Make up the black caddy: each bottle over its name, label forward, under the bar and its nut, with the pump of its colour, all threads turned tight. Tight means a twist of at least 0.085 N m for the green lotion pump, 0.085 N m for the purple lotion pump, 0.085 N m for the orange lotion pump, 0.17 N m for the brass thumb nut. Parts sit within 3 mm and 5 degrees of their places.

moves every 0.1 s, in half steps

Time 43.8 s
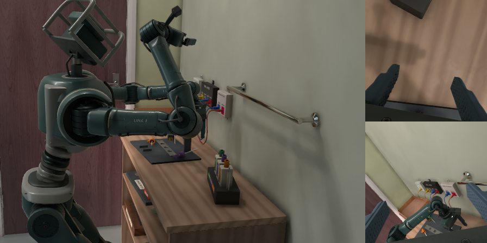C514 R499523642537508592587531462110e506579556 L517637718508597477406500467074e442598752

L450518593509500503500
L452518595509500503500
L453518593509500503500
L450520596509500503500
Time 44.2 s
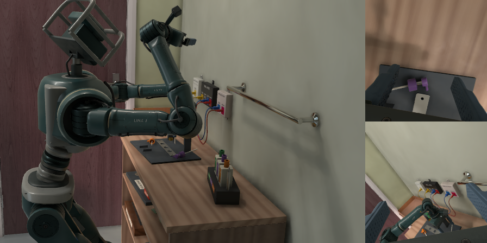C514 R499523642537508592587531462110e506579556 L507641739506598483406501467074e429597759

L450518596509500503500
L452518595509500503500
L453518593509500503500
L452518595507500504500
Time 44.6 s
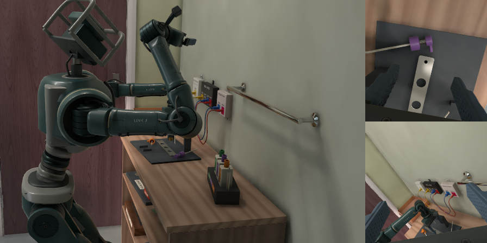C514 R499523642537508592587531462110e506579556 L496645760505599489405501467074e418596763

L452518595509500505500
L456518588509500503500
L460518580509500503500
L469522559507500501500
